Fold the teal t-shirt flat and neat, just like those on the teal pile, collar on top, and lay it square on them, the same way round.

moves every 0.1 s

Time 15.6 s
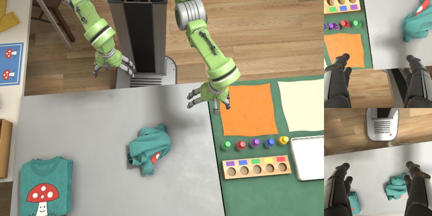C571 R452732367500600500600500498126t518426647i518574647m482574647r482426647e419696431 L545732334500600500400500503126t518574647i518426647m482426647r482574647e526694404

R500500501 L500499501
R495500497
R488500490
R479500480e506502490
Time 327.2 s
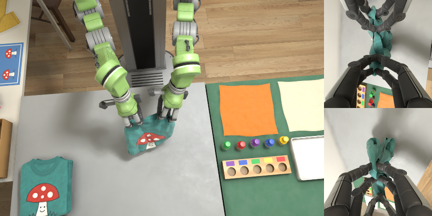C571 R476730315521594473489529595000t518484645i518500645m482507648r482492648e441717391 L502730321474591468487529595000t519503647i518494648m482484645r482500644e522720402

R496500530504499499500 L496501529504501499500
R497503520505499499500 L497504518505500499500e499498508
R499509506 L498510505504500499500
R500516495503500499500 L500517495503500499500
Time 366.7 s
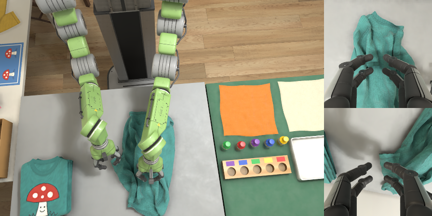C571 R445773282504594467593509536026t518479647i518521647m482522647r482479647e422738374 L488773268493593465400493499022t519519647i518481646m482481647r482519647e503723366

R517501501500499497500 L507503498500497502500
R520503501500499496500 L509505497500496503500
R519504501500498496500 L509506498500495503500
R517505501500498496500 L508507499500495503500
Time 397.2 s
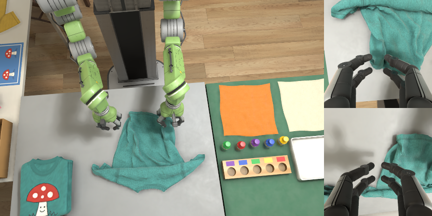C571 R446771322506599488600494500013t518485647i518515646m482514647r482486647e417740395 L508769325493597479400492494026t519521647i518479647m482479647r482521647e511729413

R510510504505513501500t500505500i500495500r500505500e504495495 L495511513497505497500e500509510
R508512503506513501500t500504498i500494498m500494498r500506498 L496511511497505497500
R507512503506513501500t500512495i500483493m500483493r500517493 L497511509496505497500
R506514503505513501500t500501500i500499500m500501500r500501500 L497514508497505498500
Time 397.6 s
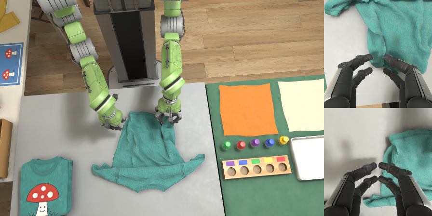C571 R450776323502600496598497480000t518492645i518507645m482506645r482493645e419739392 L507774330496597474400496502026t519521647i518479647m482479647r482521647e510733421

R505514502504512502500 L497513504497504498500
R504515502503508501500r500497501 L498514502
R504517502 L499516502499501499500
R503519501 L500517501
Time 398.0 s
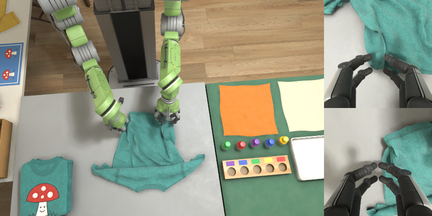C571 R452783324500600501595500469002t518491646i518509646m482509646r482491646e420741391 L506780331497596472400499506026t519521647i518479647m482479647r482521647e511735424

R502520501 L499517501
R501516501 L500514501
R501512501 L500511501
R501506501
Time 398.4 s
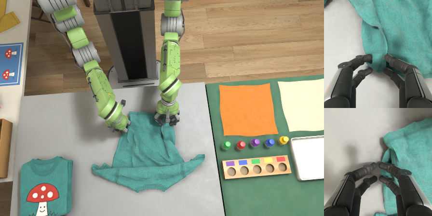C571 R452790324500600501595500469002t518491646i518509646m482510646r482490646e420744391 L506786331497596472400499506026t519521647i518479647m482479647r482521647e511736425

hold
L499499501
hold
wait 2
R499497501 L500500500t500494500i500505500m500505500r500495500
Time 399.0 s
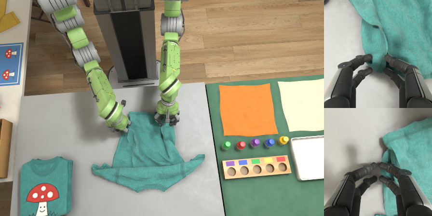C571 R453791324501600500595500469002t518491646i518509646m482510646r482490646e420744392 L506787331497596472400499506026t519521647i518479647m482479647r482521647e511737425

R499495500 L500500500500500501500
R500493500 L500499499t500494500i500505500m500505500r500495500
R501493500500499501500 L500500499t500494500i500505500m500505500r500495500
R503496500 L500501498t500494500i500505500m500505500r500495500
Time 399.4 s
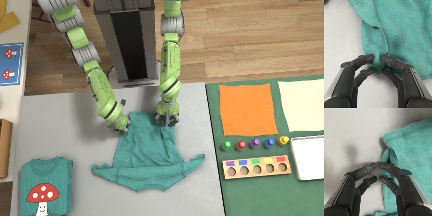C571 R453789324500600500595500469002t518491646i518509646m482510646r482490646e420743391 L506787330496596472400498506013t519514647i518484647m482485647r482515647e511737424

R505499500 Lt500494500i500505500m500505500r500495500
R504501500 L500500499t500494500i500505500m500505500r500495500
R502502500 Lt500494500i500505500m500505500r500495500
R501504501 L499500501t500494500i500505500m500505500r500495500
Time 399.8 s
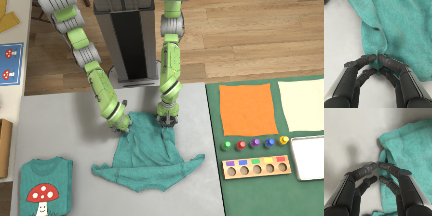C571 R454789323500600500595501470002t518491646i518509646m482510646r482490646e421743390 L506788329496596472400498506001t519507647i518489647m482490647r482510647e511737423

R500506501 Lt500494500i500506500m500506500r500494500
R500506501 L500500501t500494499i500508499m500506500r500494500
R500505500 Lt500496498i500504498m500508499r500493499
R500503501 Lt500494497i500507497m500506497r500494497
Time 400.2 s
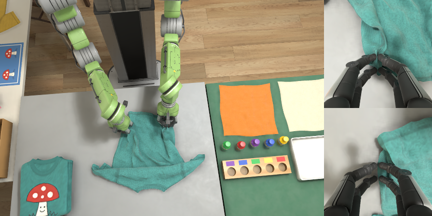C571 R455791323500600500595500470002t518491646i518509646m482509646r482490646e421744390 L506788329496596472400498506000t519506649i518490649m482492649r482508649e511737424

Lt500482491i500524488m500522488r500477488
Ri500501501m500501501 Lt500471483i500539476m500537475r500463475
R499502501500500500500 Lt500464475i500548463m500546463r500454463
hold
Ri500502501 Li500548464m500545464r500455464
Rm500502501
Ri500503502m500502502
R498502502m500503502
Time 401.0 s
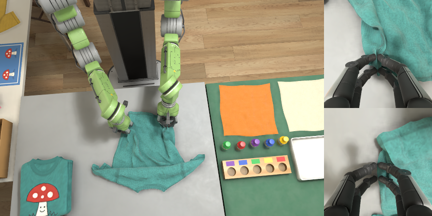C571 R455791323500600500595500470001t518491646i518508646m482508646r482490646e421744390 L506788330496596472400498506000t519504648i518489648m482492648r482508648e511737424

R496503502500499500500 L500496501
R492503501500497500500 L500491501
R488504501501495501500i500503501 L501487502
R485505502501493501500 L501485502
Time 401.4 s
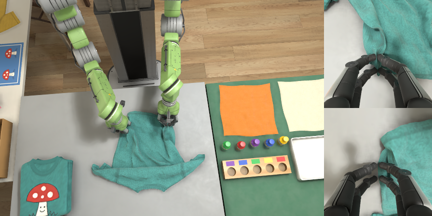C571 R452791323500600500597500475003t518491646i518510647m482510647r482490646e420744391 L507784330496596472400498506000t519504648i518489648m482492648r482508648e511736424

R483505502501493501500 L502487503
R482505502500493501500i500501501 L503490504500499500500
R482505502500492501500 L505493504500497501500
R482505502501492501500 L506495504501496502500
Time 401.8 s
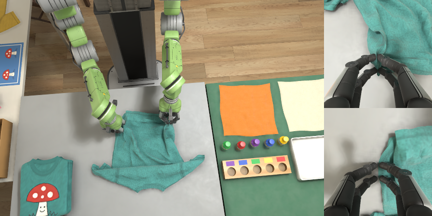C571 R446791323501600499599499484003t518491646i518511647m482510647r482490646e418744393 L508780331496596472400497504000t519504648i518489648m482492648r482508648e510735425

R482505502501492501500i500500501 L509496505502496502500
R482505502501492501500 L511496505502497502500
R482505502501491501500 L513497505501496502500
R483505501500492501500i500499500m500500501 L513498506501496502500
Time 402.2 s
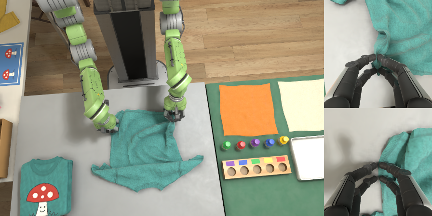C571 R439791323501600500600499498003t518491646i518510647m482510647r482490646e416744395 L513779334494596474400493498000t519504648i518489648m482492648r482508648e510734425

R486505502500493501500 L511499506501497502500
R489505502501495501500 L509499504501498501500
R493505502m500500501 L505499502
Rm500501500
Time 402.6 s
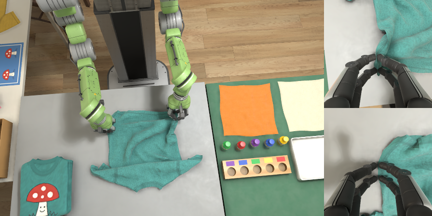C571 R436791323501600500600499504002t518491646i518509647m482509647r482490646e415744396 L517779335493596474400491495000t519504648i518489648m482492648r482508648e509733426

Rm500501500
hold
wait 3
R498501502500502501500i500501500
R498498503500504501500m500500501
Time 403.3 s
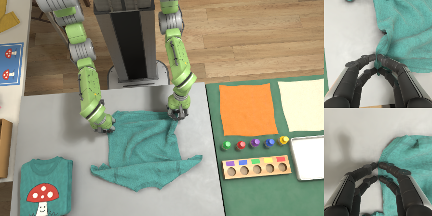C571 R436791323500600500600500502002t518491646i518509647m482510647r482490646e415744396 L517779335493596475400492495000t519504648i518489648m482492648r482508648e509733426

R499495503500505501500
R500492503500506500500
R501490503500506500500
R500491503500505500500m500500499 L500499501500500501500
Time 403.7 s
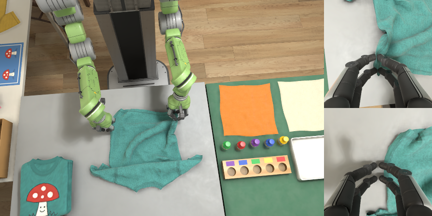C571 R436788324500600500600500493003t518491646i518510646m482510647r482490646e415743396 L516779335493596475400492495000t519504648i518489648m482492648r482508648e509733426

Ri500499500
R500498501
L499500501
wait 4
R499500501
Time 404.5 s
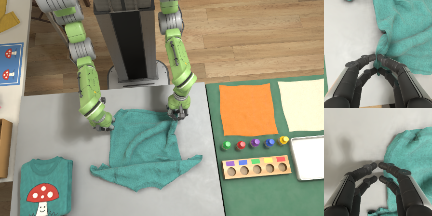C571 R436787325500600500600500492002t518491646i518509646m482510646r482490646e415743396 L516779335492596475401491495000t519504648i518489648m482492648r482508648e509733426

hold
hold
hold
R502498504501504500500t500494500i500506500m500506500r500494500
R503496507501507500500t500490500i500510500m500510500r500490500
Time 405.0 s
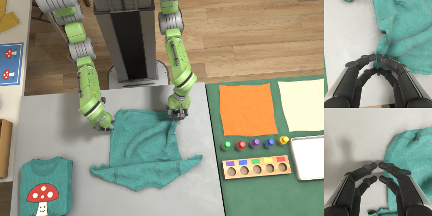C571 R436787325500600500600500492002t518491646i518509646m482510646r482490646e415743397 L516779335492596475401491495000t519504648i518489648m482492648r482508648e509733426

R505495511501510499500
R506494513502513499500
R507494512502515499500r500498500
R506495512502515499500
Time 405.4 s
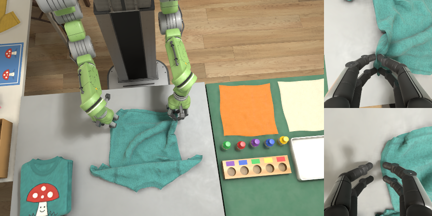C571 R439785330501600503596500472021t518481646i518519646m482519646r482481646e415742399 L516779335492596475401491495000t519504648i518489648m482492648r482508648e509733426

R506497511502515499500
R506498510502515498500
R505499509502515498500
R504499509502514499500
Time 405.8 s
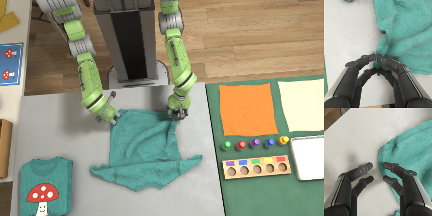C571 R441784333504600505589499454021t518481646i518519647m482519646r482481646e414743401 L516779335492596475401491495000t519504648i518489648m482492648r482508648e509733426

R504500508502512499500
R503502507501510499500
R503509506
R503516505500502500500
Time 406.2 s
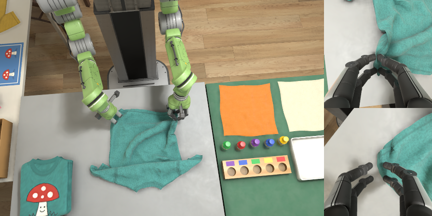C571 R443785337506600506580499440022t518481646i518519647m482520646r482481646e414745402 L516779335492596475401491495000t519504648i518489648m482492648r482508648e509733426

R502516504
R501513503
R501507502
R500502501
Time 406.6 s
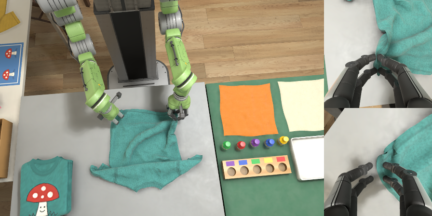C571 R443791337506600506580499439022t518481646i518519646m482519646r482481646e413747404 L516779335492596475401491495000t519504648i518489648m482492648r482508648e509733426

hold
hold
R500498501501499500500m500500501
R500496501501498500500m500501501
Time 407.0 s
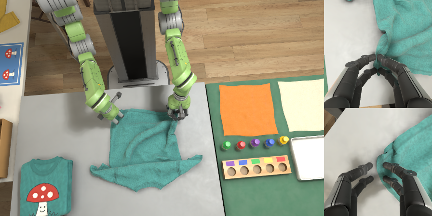C571 R444790338506600506580499440022t518481646i518519646m482519646r482481646e413747404 L516779335492596475401491495000t519504648i518489648m482492648r482508648e509733426

R500494501500498499500
R500493501500497499500
R503495502
R506498503
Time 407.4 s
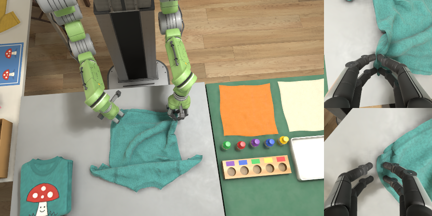C571 R444788338507600507582498443022t518481646i518519646m482520647r482481646e414746403 L516779335492596475401491495000t519504648i518489648m482492648r482508648e509733426

R507500503
R506500502
R503503501
R501506501
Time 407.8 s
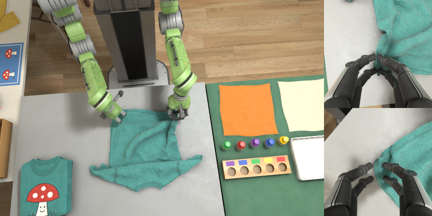C571 R447789338506600507582499443022t518481646i518519646m482520647r482481646e414747403 L516779335492596475401491495000t519504648i518489648m482492648r482508648e509733426

R500507501
R499506501
R499504501
R499503501
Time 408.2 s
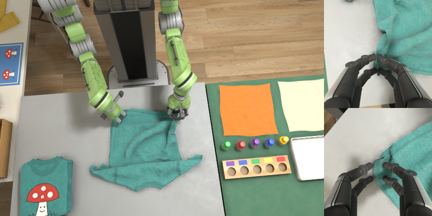C571 R447791338507600506582498443021t518481646i518519646m482519646r482481646e414747403 L516779335492596475401491495000t519504648i518489648m482492648r482508648e509733426

hold
Rm500500501
R499503501t500502500i500497500m500499500r500502500
Rt500505500i500495500m500496500r500504500
R499504501
Rt500505500i500495500m500497501r500504500
R499505501501500501500t500505500i500495500m500497501r500504501
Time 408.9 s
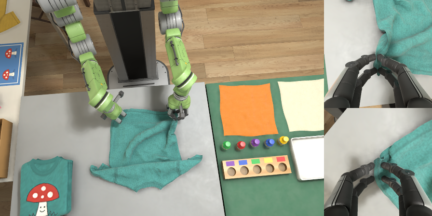C571 R447791338507600506582498443011t518486646i518514647m482515646r482484646e414747403 L516779335492596475401491495000t519504648i518489648m482492648r482508648e509733426

Ri500495500
Rt500505500i500495500m500497501r500504501
Rt500505500i500495500m500497501r500504500
Rt500505500i500494500m500497501r500505500
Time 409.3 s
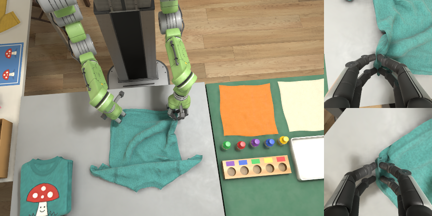C571 R447791338506600506582499443002t518491647i518510647m482511646r482488646e414747403 L516779335492596475401491495000t519504648i518489648m482492648r482508648e509733426

Rt500506500i500494499m500497501r500505500
Rt500507499i500492499m500497501
Rt500502499i500497499m500497501r500504500
Rm500497501r500505500
Rm500501501r500505500
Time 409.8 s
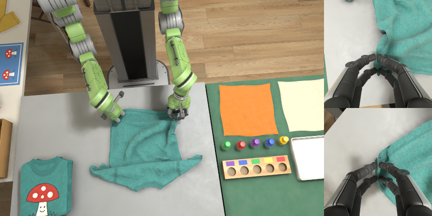C571 R447791338506600506582498443001t518491648i518509648m482508646r482491647e414747403 L516779335492596475401491495000t519504648i518489648m482492648r482508648e509733426

Rr500506499
Rm500501500r500507499
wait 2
Rt500510495i500485493m500489495r500512494
R499504501501498499500t500522488i500469482m500473485r500528483
R498501501500495499500t500531479i500457468m500460472r500540469 L501498500501499499500
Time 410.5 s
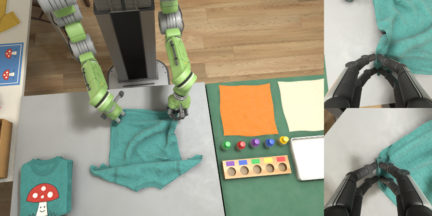C571 R447791338506600506582498443000t518493647i518509648m482510646r482494647e414747403 L516779335492596475401491495000t519504648i518489648m482492648r482508648e509733426

R496496501500491499500t500533478i500455465m500458470r500542467 L501496500
R494490500499487499500 L500495500502498500500
R492486499498485499500 L501495501503498500500
R492486500497484499500t500532478 L501494501503498499500
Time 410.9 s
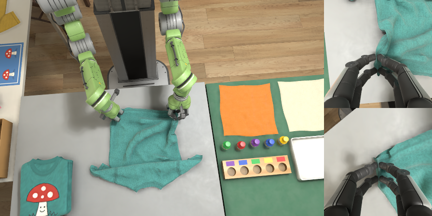C571 R444787338506600505591496458000t518493647i518509647m482509646r482494646e413746404 L517777335494597477401492493000t519504648i518489648m482492648r482508648e509732424

R493486500497484499500 L501494501503498499500
R493486499497484499500 L501494501502498499500
R494487499498486499500 L501495501502498499500
R495490500499489500500 L501496501
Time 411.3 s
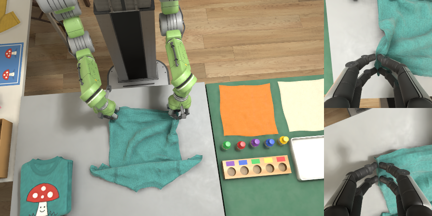C571 R442782337507600502598493480000t519493647i518509647m482510646r482494646e413743405 L517775335496598481401493489000t519504648i518489648m482492648r482508648e510731422

R497494500499493500500e499491502 L500497500501499500500e500500498
R498498501 L500499501e500500498
hold
hold
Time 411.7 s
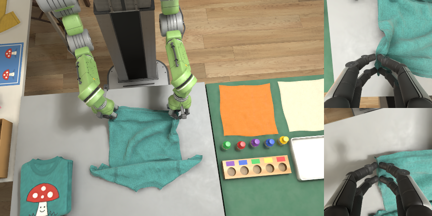C571 R441780337507600502599493486000t519493647i518509648m482510646r482494646e413741406 L517774335496598482401493488000t519504648i518489648m482492648r482508648e510730421

hold
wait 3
R500499499 L500499500 B499500500
R499499498 L500499498 B498500500
R499499497 L500499496 B496501500
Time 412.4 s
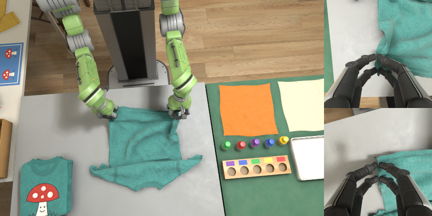C571 R441780337507600502599493486000t519493647i518509648m482510646r482494646e413741405 L517774335496598482401493488000t519504648i518489648m482492648r482508648e510730421

R499500496 L500499496 B494501500
R500500494 L500500495 B493501500
R500499493 L500500494 B492501500
R500499492 L500499491 B491501500
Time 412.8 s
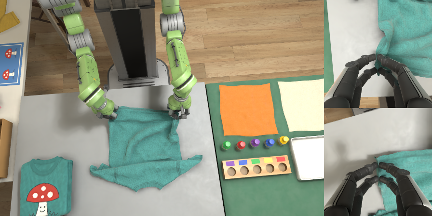C571 R441780337507600502599493486000t519493647i518509648m482510646r482494646e414740406 L518774335496598482401493488000t519504648i518489648m482492648r482508648e510730421

R499500490 L500499490 B489501500
R499500489 L500499489 B488501500
R499499489 L500499489 B488501500
R500499488 L500499487 B487502500
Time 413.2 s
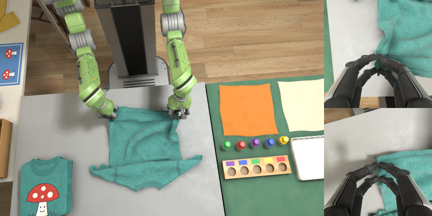C571 R441780337507600502599493486000t519493647i518509648m482510646r482494646e415740406 L517774335496598482401493488000t519504648i518489648m482492648r482508648e511730421

R500499486 L500499486 B486502500
R500500485 L500500486 B484502500
R499499485 L500499486 B484502500
R499499486 L499499485 B484502500
